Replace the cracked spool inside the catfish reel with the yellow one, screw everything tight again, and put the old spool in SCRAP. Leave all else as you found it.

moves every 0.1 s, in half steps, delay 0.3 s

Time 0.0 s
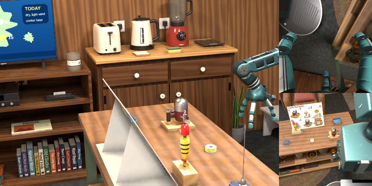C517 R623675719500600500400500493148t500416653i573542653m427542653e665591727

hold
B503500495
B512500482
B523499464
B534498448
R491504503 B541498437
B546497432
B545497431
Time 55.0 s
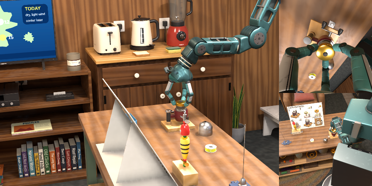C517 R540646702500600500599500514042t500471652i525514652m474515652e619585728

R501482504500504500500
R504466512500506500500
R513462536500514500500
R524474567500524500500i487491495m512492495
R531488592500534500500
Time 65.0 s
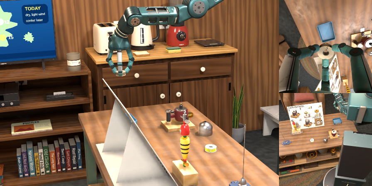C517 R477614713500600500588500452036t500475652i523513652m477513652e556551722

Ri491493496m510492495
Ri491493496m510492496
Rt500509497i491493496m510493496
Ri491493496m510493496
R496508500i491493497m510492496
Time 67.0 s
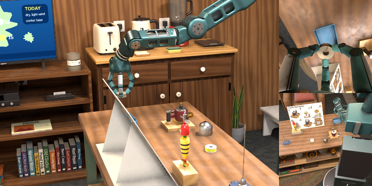C517 R477639714500600500587500451036t500474652i523513652m477513652e555573722

R502542500i491492496m509492496e500544500
R500540500i491492496m509492496e500542500
R500540500i491492496m509492496e500542500
R500538500t500510497i491492496m509492496e500542500
R500530500i491492496m509492495e502544500
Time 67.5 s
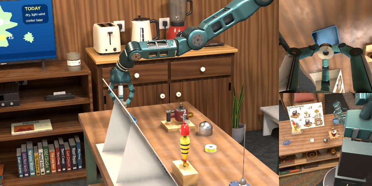C517 R477651714500600500587500451036t500474652i523513652m477513652e555585722

R500520500i491492496m509492495e502534500
Ri491492496m509492495e500516500
Ri491492496m509492496
Ri491492496m509492496
Ri491492496m509492496
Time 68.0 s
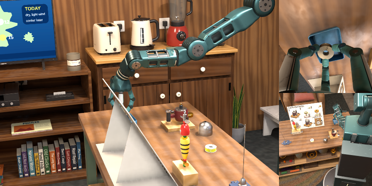C517 R476659714500600500587500451036t500475653i523513652m477513652e555595722

Ri491492496m509492496
R500500500500494500500i491492496m509492496
R504502500500476500500i491492496m509492496
R508504500500460500500i491492496m509492496
R508504500500448500500i491492496m509492496
R508508500500446500500i491492496m509492496
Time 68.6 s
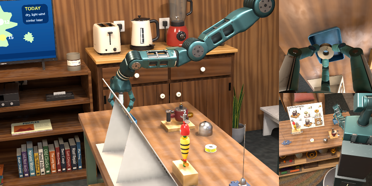C517 R476659714500600500588500453036t500475653i523513652m477513652e556596723

R506520502498456500500i491492496m509492496
R504532502498468500500i492492496m509492496
R502534500i492492496m509492496
R502530500i492492496m509492496
R500518500500500500500i492492496m509492496
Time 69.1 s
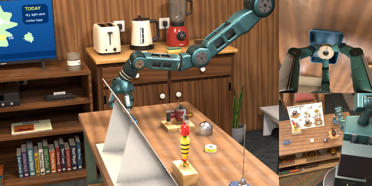C517 R478662714500600500600500491036t500475653i523513652m477513652e560604727

Ri492492496m509492496
Ri492492496m509492496
Ri492492496m509492496
Rt500506498i494495498m506495498
Rt500501500i499499500m501499500
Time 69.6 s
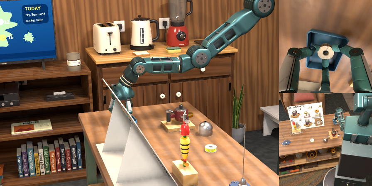C517 R479667714500600500600500499036t500475653i523513652m477513652e560604728

Rt500499500i501500500m499500500
Rt500499500i501501500m499501500
Rt500498499i502501499m499501499
Rt500498500i502501500m498501500
Rt500498500i502501500m498501500
Rt500497500
Ri500500501
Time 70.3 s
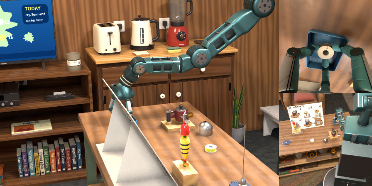C517 R479667714500600500600500498040t500472653i525514652m475514652e561604728

hold
Rt500500499
Rt500501500
Ri500500499
R500492500t500496500i504502499m496502500
R500470500t500492500i507504500m493504501
R506454494m494504500
R519456475500496500500
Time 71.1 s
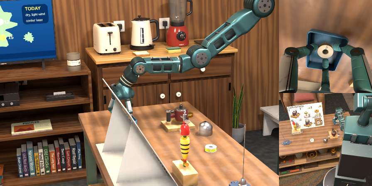C517 R479667714500600500600500498044t500469653i526515653m474515652e561604728

R539468452500490500500i502501500
R560482423500484500500
R575490404500480498500
R582496394500478498500
R582496396500476500500
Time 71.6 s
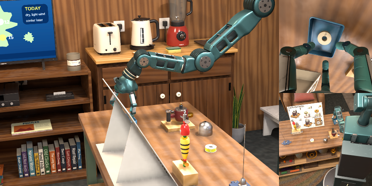C517 R482659709500600500600500501059t500462653i533519653m467519652e564608726

R582498396500476500500
R582498394500476498500
R582500394500474498500
R582502394500474498500
R582504396500474498500
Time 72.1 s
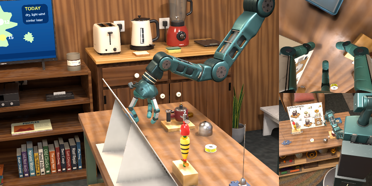C517 R505657681499600500597501523060t500462653i533519653m467519652e577617716

R580502396498474500500
R580506400498474500500
R571508410498478500500
R554512429500484498500
R535512454500490498500
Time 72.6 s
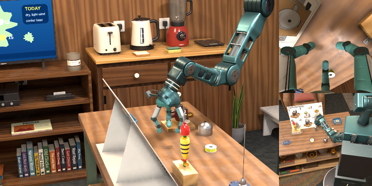C517 R526658654499600500589500545060t500462653i533519653m467519652e587619706

R517508479
R504502496498498500500
R500500502
hold
hold
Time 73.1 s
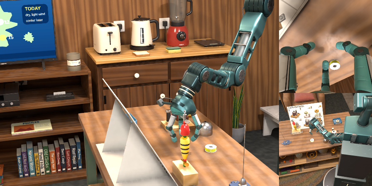C517 R536660640500600500584500554060t500462653i533519653m467519652e592618699

hold
R500500500 B494500500
B480500500
B464500502
B453500505
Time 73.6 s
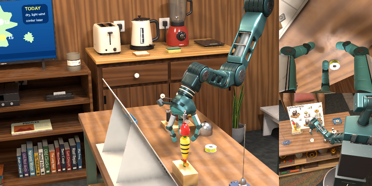C517 R536660640500600500584500555060t500462653i533519653m467519652e592618699

B450499506
B456499505
B470499503
hold
hold
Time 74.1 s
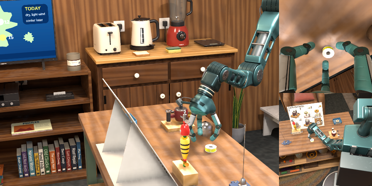C517 R557660639500600500584500554060t500462653i533519653m467519652e609618698

hold
hold
hold
hold
hold
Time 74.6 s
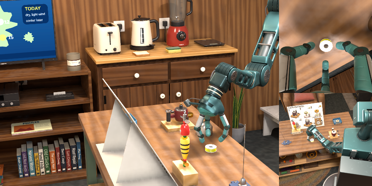C517 R561660638500600500584500555060t500462653i533519653m467519652e617618697

hold
R498526502 B500500500
R502546502
R504552502
R502540500
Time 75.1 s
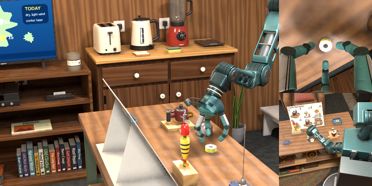C517 R561660638500600500584500555060t500462653i533519653m467519652e617618697

R500524500
hold
R500500500
hold
Rt500503500i497498500m502499500
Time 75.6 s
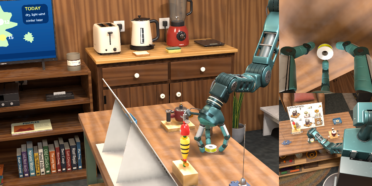C517 R562670638500600500584500555060t500462653i533519653m467519652e618619698

Rt500505500i495497500m504498500
R502500498500498500500t500505500
Rt500505500i495497500m504498500
Rt500505500i495497500m504498500
Rt500505500i495497500m504498500
Rt500505500i495497500m504498500
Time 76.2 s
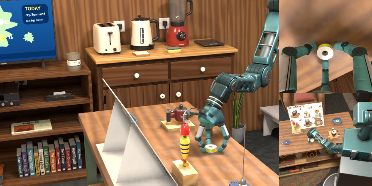C517 R562670638500600500584500555052t500466653i529517653m470518652e618619698

Rt500505500i495497500m504498500
Rt500505500i495497500m504498500
Rt500501499i498499499m501500500
Rt500504498i494496497m505497498
Rt500508497i490494495m509495496
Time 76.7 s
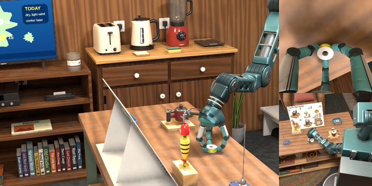C517 R562670638500600500583500555039t500473653i523513653m475515652e618619698

Rt500510496i488493494m511494495
hold
Rt500508497i490494496m508495497
Rt500506498i492495497m507496498
hold
